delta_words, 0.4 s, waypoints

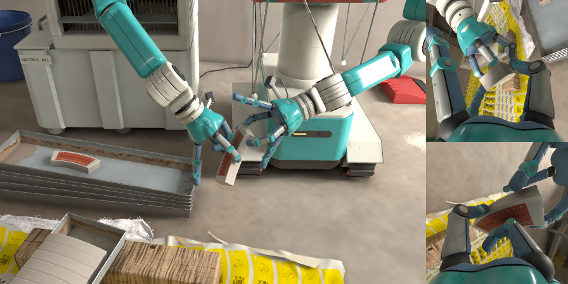R 39 501 707, 63 78 -4, 35 -33 -87, 43, tips 0 -28 122, -17 0 79, 0 28 124, -96 0 108. L 72 463 726, -90 34 -28, -26 12 96, 56, tips 0 35 123, 95 0 110, 0 -34 123, -95 0 110. Camera 767, 0 55 83, 100 0 0

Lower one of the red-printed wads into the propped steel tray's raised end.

R up 1 close 14t500512496i500500500m500485495r500500500 L right 0 tipaway 0 close 7t500493500i502500498m500506500r498500498
